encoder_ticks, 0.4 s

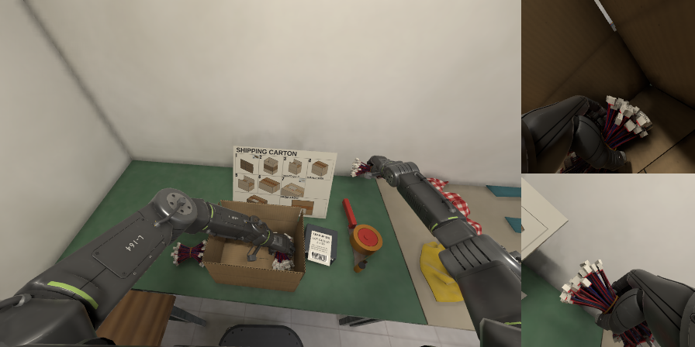R joints 40 41 -39 55 38 -28 20, 671 -423 992, 27 -4 -96, 95 -14 27, 12, tips 12 23 105, 18 48 105, 3 47 105, -10 56 102, -23 70 91. L joints 62 2 -133 58 -8 15 73, 398 -70 815, 0 -7 -100, 7 99 -7, 52, tips 13 -7 104, 18 -71 105, 3 -72 105, -10 -71 102, -23 -73 92. Torso joints 916. Base. Camera 131 0 1585, 66 1 -75, 2 -100 0
2503,2513,1603,2678,2476,1730,2275,12,12,23,105,18,48,105,3,47,105,-10,56,102,-23,70,91,2748,2073,529,2710,1961,2216,2874,52,13,-7,104,18,-71,105,3,-72,105,-10,-71,102,-23,-73,92,916,0,0,2048

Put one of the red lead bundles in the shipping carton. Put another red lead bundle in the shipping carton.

2502,2514,1603,2680,2475,1729,2277,10,12,25,105,18,48,105,3,47,105,-10,56,102,-23,70,92,2929,2123,486,2963,1991,2130,2942,51,12,-8,104,18,-72,105,3,-71,105,-10,-71,102,-23,-73,92,916,0,0,2048
